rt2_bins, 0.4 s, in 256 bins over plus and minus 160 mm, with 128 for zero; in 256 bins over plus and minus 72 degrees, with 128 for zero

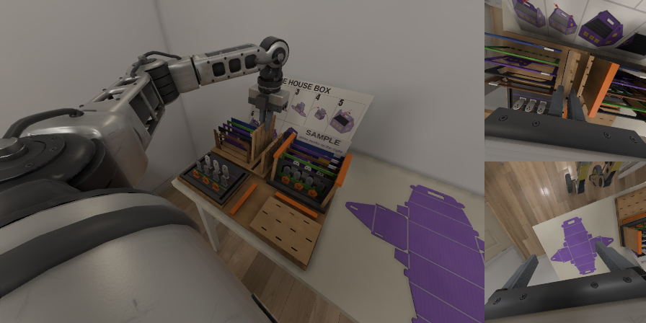R 342 -316 427, 0 0 -100, 0 100 0, 110. L 496 322 182, 0 0 -100, 12 -99 0, 9. Base. Head 43 45. Camera 100 56 483, 52 48 -71, 68 -73 0

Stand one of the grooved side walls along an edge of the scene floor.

0 128 128 128 128 128 128 0 107 147 173 127 128 128 255 128 128 128 128 128
